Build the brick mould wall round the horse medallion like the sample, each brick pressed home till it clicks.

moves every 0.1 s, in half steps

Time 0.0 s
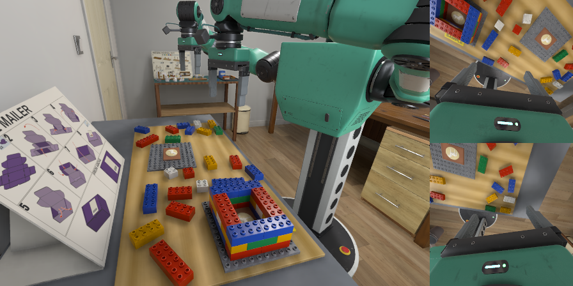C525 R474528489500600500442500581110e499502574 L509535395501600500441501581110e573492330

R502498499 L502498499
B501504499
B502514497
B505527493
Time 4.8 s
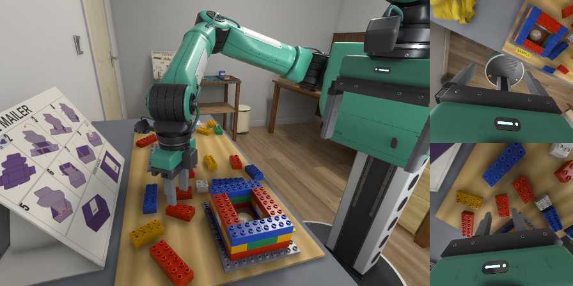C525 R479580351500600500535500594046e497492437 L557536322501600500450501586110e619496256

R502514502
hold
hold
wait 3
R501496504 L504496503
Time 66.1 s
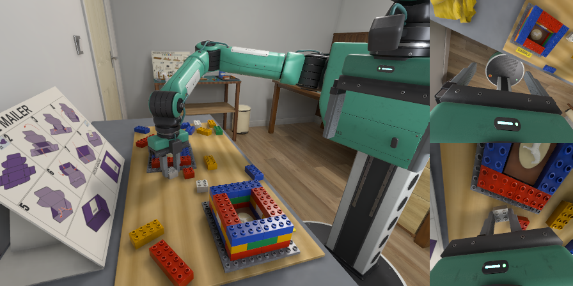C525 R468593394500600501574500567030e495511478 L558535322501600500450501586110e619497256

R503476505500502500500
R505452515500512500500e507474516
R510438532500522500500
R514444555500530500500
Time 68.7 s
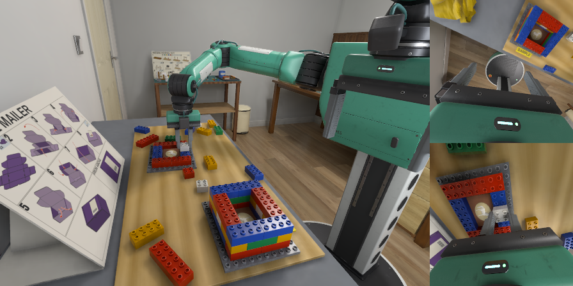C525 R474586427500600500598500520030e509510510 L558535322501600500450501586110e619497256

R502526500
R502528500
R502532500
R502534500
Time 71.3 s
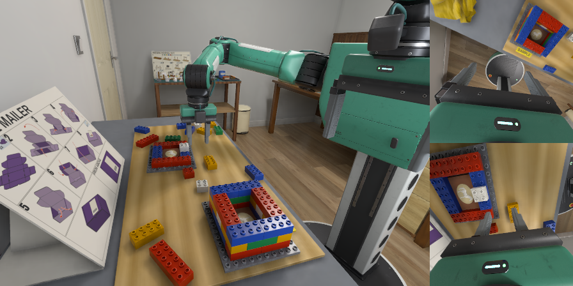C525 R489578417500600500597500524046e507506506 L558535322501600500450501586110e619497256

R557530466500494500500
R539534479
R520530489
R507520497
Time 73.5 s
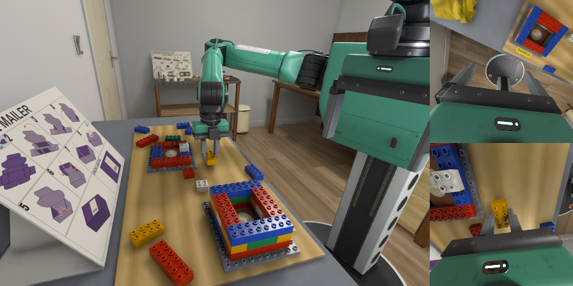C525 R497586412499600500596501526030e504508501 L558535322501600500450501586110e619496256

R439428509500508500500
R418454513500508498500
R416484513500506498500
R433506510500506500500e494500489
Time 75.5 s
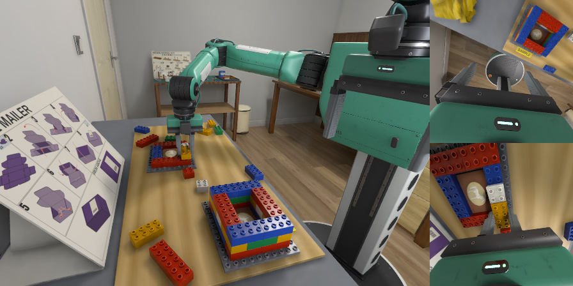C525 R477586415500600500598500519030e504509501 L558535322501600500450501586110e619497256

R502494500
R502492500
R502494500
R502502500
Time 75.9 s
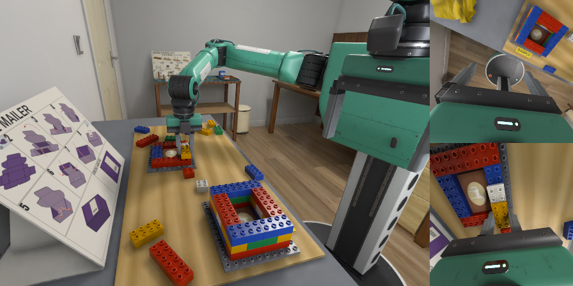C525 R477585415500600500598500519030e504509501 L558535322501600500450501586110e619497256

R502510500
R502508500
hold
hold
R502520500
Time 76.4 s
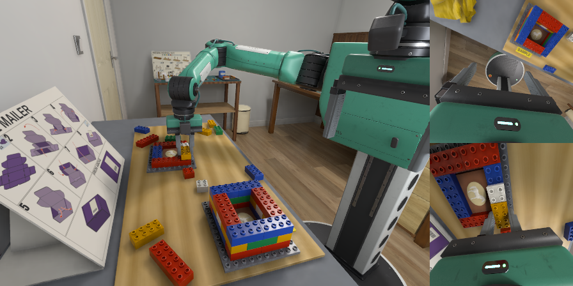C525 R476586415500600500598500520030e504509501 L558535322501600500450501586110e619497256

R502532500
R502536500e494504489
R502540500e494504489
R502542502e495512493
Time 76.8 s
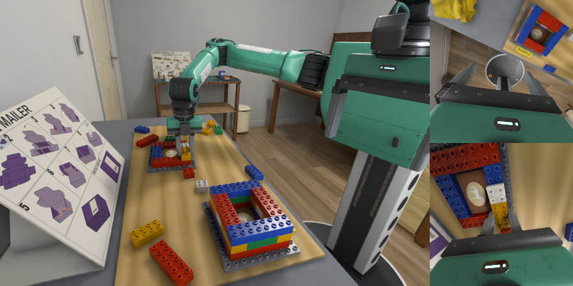C525 R476587415500600500598500520030e503509500 L558535322501600500450501586110e619497256

R502538502
R502522502
R502506502
R502502502
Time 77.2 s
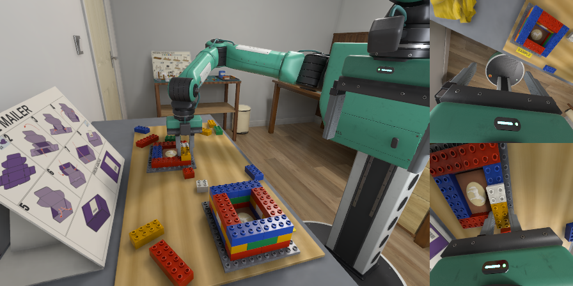C525 R476587415500600500598500520030e504509501 L558536322501600500450501586110e619497256

hold
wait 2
R504502501500500500516
hold
hold
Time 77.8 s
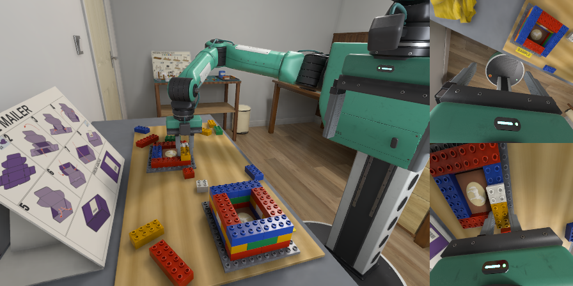C525 R476587415500600500598500520030e504509501 L558535322501600500450501586110e619497256

hold
hold
hold
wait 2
R502484500
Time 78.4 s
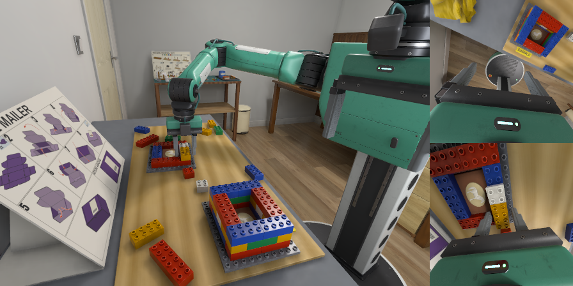C525 R476587415500600500598500519046e504509501 L558535322501600500450501586110e619497256

R503470496
R510452479
R522444457502502500500
R533456431e478472445
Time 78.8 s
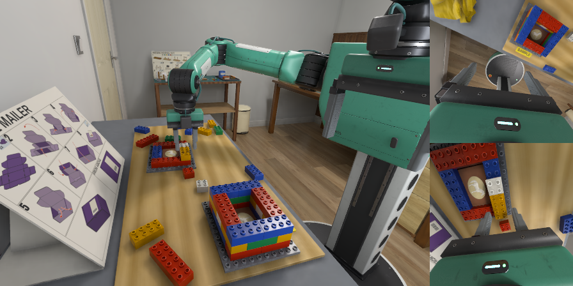C525 R478580412500600500598500519046e503506498 L558535322501600500450501586110e619497256

R540478414500504500500e471474424
R541498408
R541506410500504500500
R541514412
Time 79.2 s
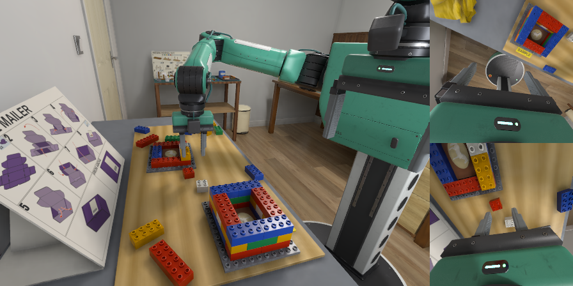C525 R486577392500600501599500516046e497502482 L558535322501600500450501586110e619497256

R540520416500502502500
R530530438500502502500e486504432
R519536461
R511532482
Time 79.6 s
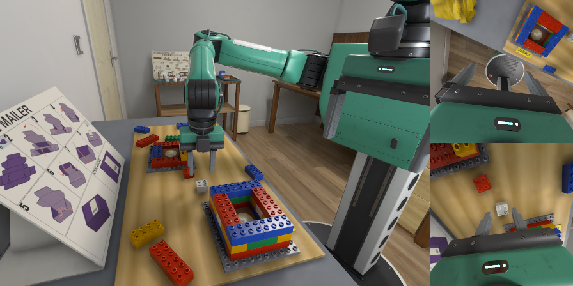C525 R492583378499600501599501515046e494503467 L558535322501600500450501586110e619497256

R505522497
hold
hold
R502498500
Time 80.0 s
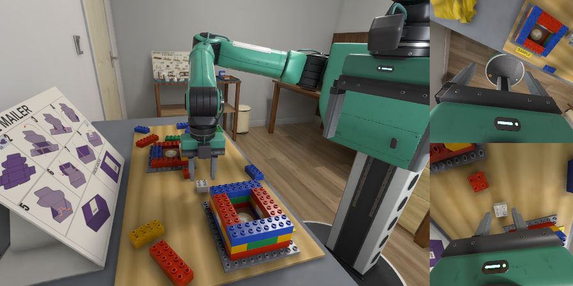C525 R493586378499600501599501515046e494505466 L558535322501600500450501586110e619497256

hold
R502502500
R502518500
R500532500
R500532500
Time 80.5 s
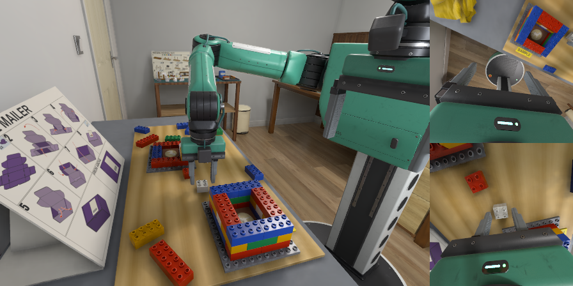C525 R493590377499600501599501515046e493507466 L558535322501600500450501586110e619497256

R502524500500500500460
R502512502500500500460
R502504502500500500460
hold
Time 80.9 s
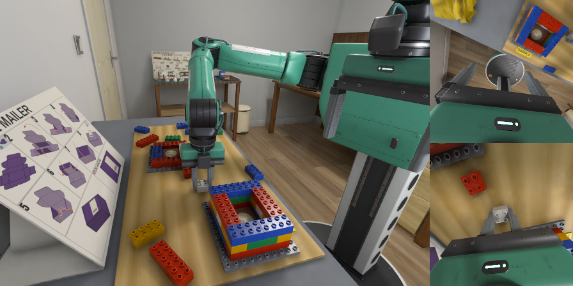C525 R492593378499600501599501515030e493508465 L558535322501600500450501586110e619497256

R502502500
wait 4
R502486502
R499468504
R490438512
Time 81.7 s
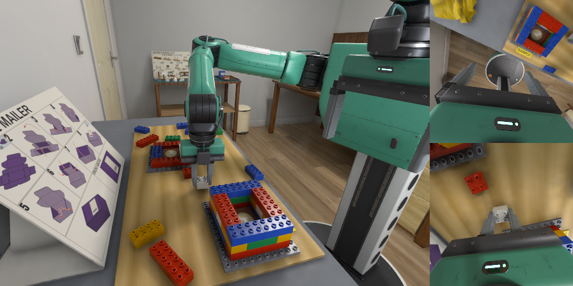C525 R492589378499600501599500515030e493507466 L558535322501600500450501586110e619497256

R477420526e510464532
R459424547500498500500e513470549
R441446564e515484562
R429466574500498500500
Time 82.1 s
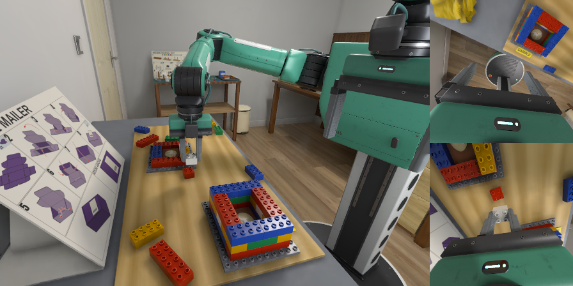C525 R482575389499600500599500516030e496502476 L558535322501600500450501586110e619497256

R427476578
R427480578500498500500
R427480578
R425482578502498500500e515506541
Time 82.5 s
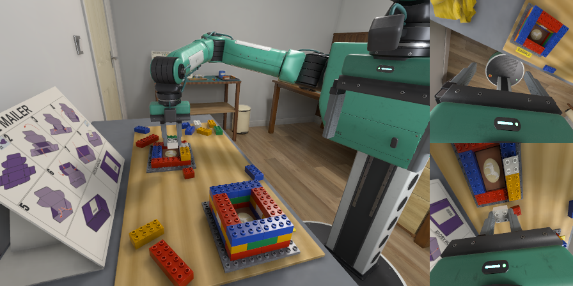C525 R466571405500600500598500517030e500503489 L558535322501600500450501586110e619497256

R427488578e514504535
R432506573502498500500e509510526
R439526566e507514520
R459546545500498502500
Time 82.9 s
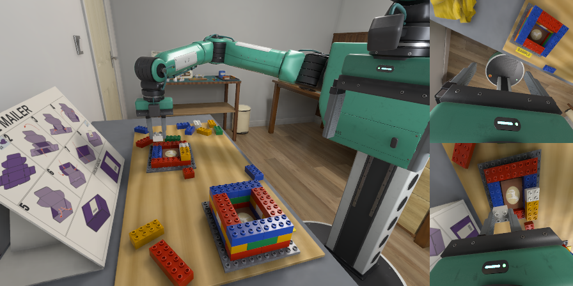C525 R454573419501600501598499519030e502505496 L558535322501600500450501586110e619497256

R480556523
R495544507
R500528500
R502510498
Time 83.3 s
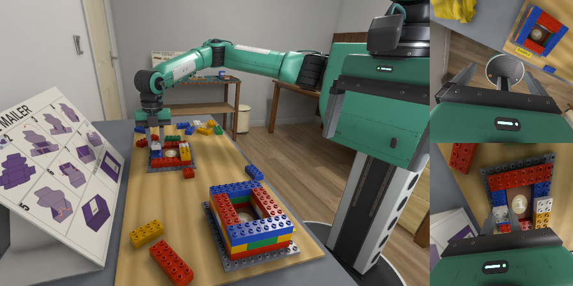C525 R450583422500600501598500519030e502509497 L558535322501600500450501586110e619497256

hold
hold
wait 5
R502504498
R502510498
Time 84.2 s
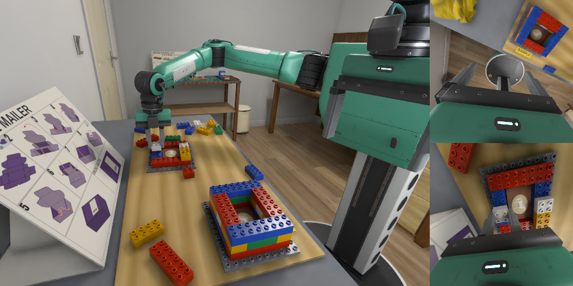C525 R451584422500600501598500519030e502509497 L558535322501600500450501586110e619497256

R502514498
R502514500
R504508501
hold
hold
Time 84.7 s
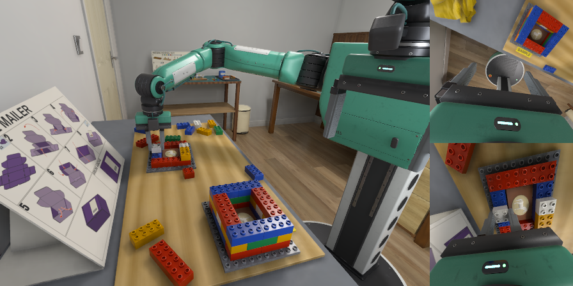C525 R450586421499600501598501519030e501510496 L558535322501600500450501586110e619497256

R504500501
R504494501
R502492500
hold
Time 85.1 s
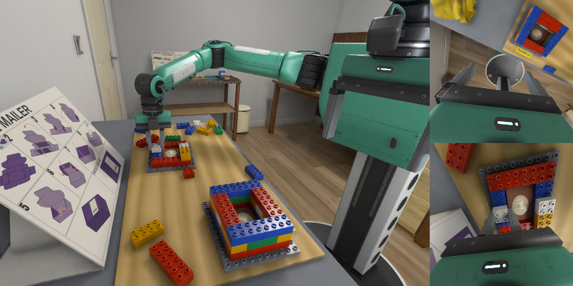C525 R450585422500600501598500519030e502510497 L558535322501600500450501586110e619497256

R502502500
R502510500
R502510500
hold
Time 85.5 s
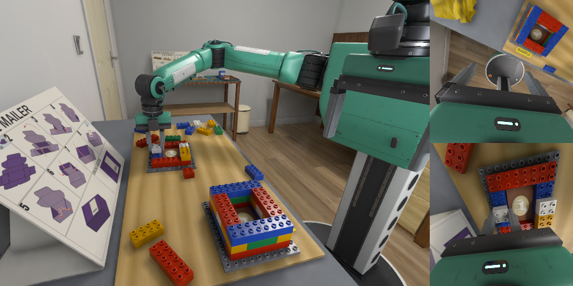C525 R451586422500600501598500519030e501510496 L558535322501600500450501586110e619497256

hold
R502516500
R502526500
R502528500
R502530500
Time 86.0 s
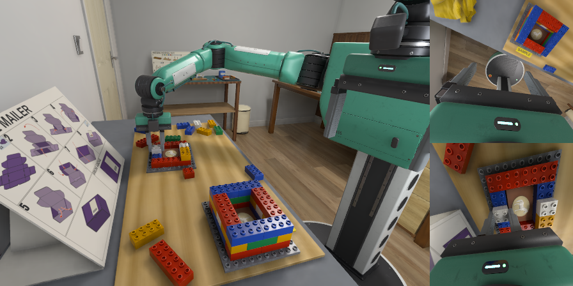C525 R451587422499600501598500519030e501511496 L558535322501600500450501586110e619497256

R502532500
R502530500
R504518503
R504504503
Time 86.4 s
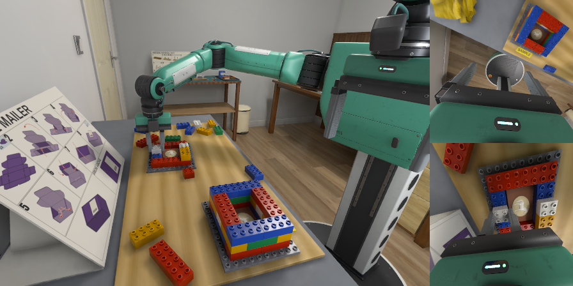C525 R450587421499600501598500519030e501511496 L558535322501600500450501586110e619497256

R504502503
hold
hold
hold
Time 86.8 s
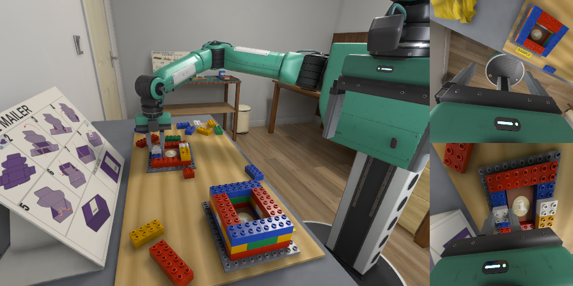C525 R450587421500600501598500519030e501511496 L558535322501600500450501586110e619497256

R504502501500500500516
hold
R502500500
hold
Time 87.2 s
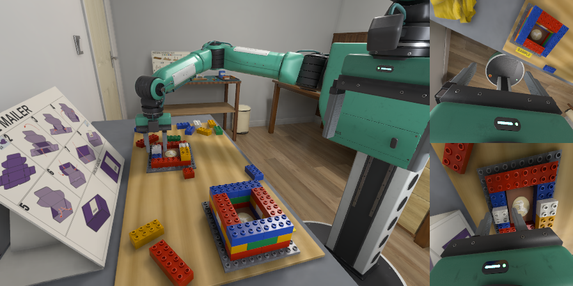C525 R451587422500600501598500519046e501511497 L558535322501600500450501586110e619497256

hold
hold
R502482500
R506464503500498500500e502484500
R520446524500486500500
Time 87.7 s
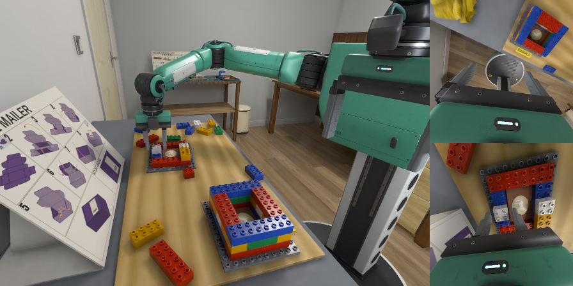C525 R451584422500600501598500520046e502510497 L558535322501600500450501586110e619497256

R536440549500476500500
R549456574500470500500
R559480588500468500500
R563498591500468500500
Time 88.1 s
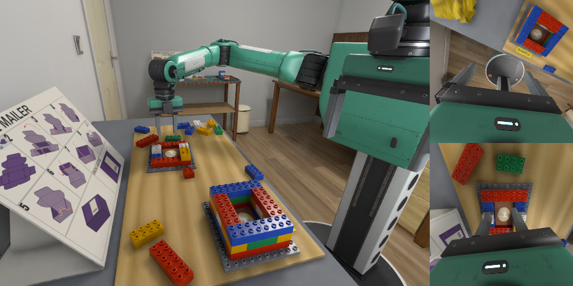C525 R458576433499600500593500536046e511510513 L558535322501600500450501586110e619497256

R563504591500468498500
R563504591502466498500
R564504593502466500500
R563504591500468500500
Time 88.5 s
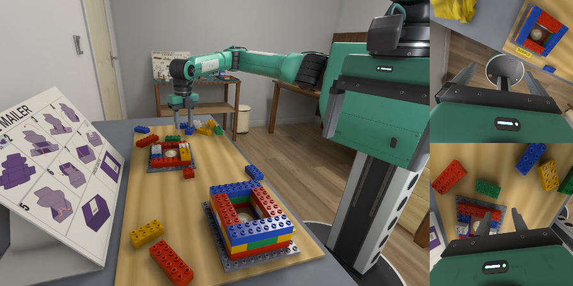C525 R473577455499600500580500560046e527517531 L558535322501600500450501586110e619497256

R562506593500468500500
R562508593500468498500
R559514586502468498500e593548550
R549526568502474500500
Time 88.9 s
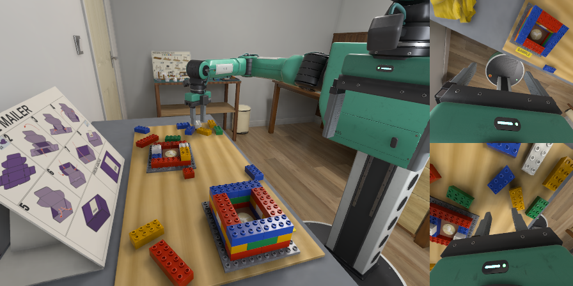C525 R486579474500600500563500577046e547526544 L558535322501600500450501586110e619497256

R536536547500478500500
R520534524
R507524507
R502512500
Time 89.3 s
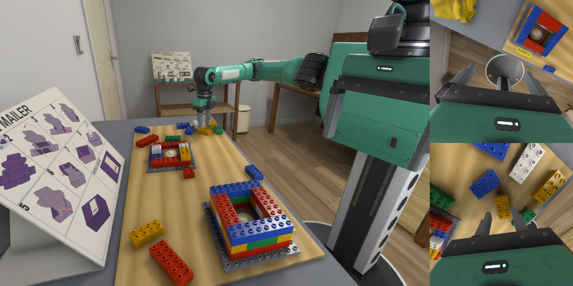C525 R490586481500600500555500583046e556530547 L558535322501600500450501586110e619497256

hold
hold
hold
R504504503
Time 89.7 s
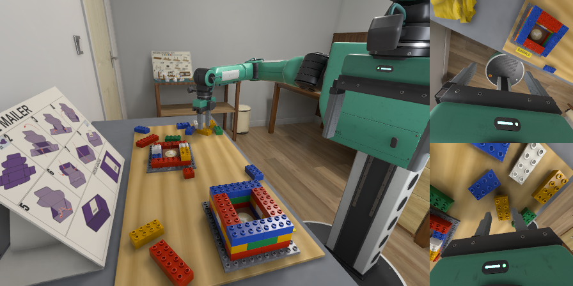C525 R490587481500600500556500583046e556530547 L558535322501600500450501586110e619497256

R503512507
R503520507
R504524503
R504522501
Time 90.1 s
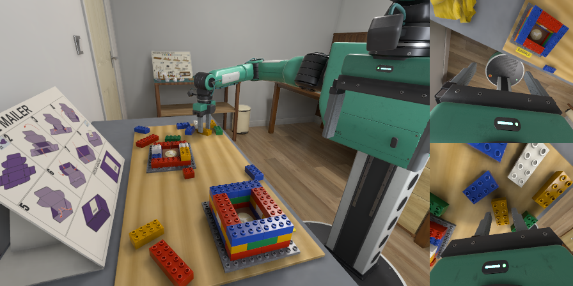C525 R491592482500600500556500583046e556530547 L558535322501600500450501586110e619497256

R502516498500500500460
R502508500500500500460
R502504500500500500460
R502500500500500500490
R502500500500500500490
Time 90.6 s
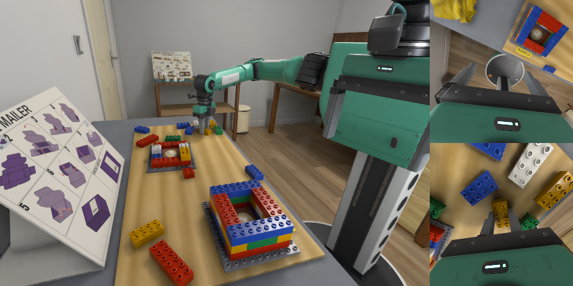C525 R491593482500600500556500583030e556530547 L558535322501600500450501586110e619497256

R502500500500500500490
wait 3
R502486498
R499470496500502500500
R487448483500512500500
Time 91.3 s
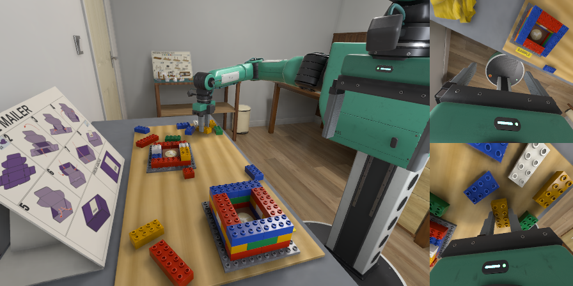C525 R490590481500600500557500582030e556530547 L558535322501600500450501586110e619497256

R472434464502524500500
R455442445502530500500
R442458428500532500500
R435472421500534502500
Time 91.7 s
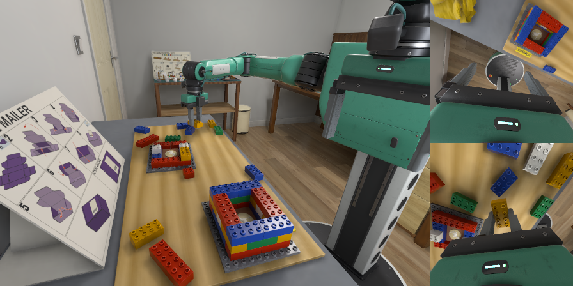C525 R481580471501600501572499570030e542524541 L558535322501600500450501586110e619497256

R435478423500534502500
R435482423500532502500e415456433
R437482421500532502500e421452431
R435482421500534502500
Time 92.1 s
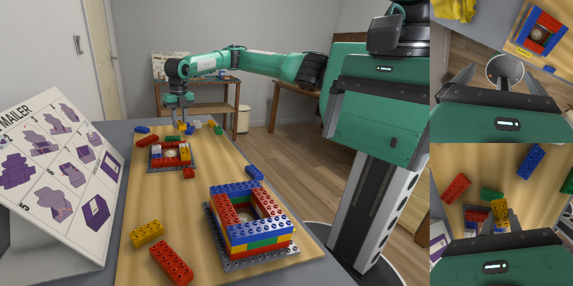C525 R465576453500600501588500548030e524515528 L558535322501600500450501586110e619497256

R433482421500534500500
R435488421500532500500
R442496428500530502500
R454510443500526502500
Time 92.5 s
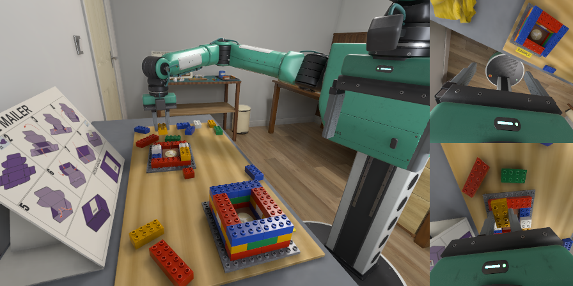C525 R453574439501600501596499529030e510508511 L558535322501600500450501586110e619497256

R469524460498520502500
R485526481
R497520495
R502510500
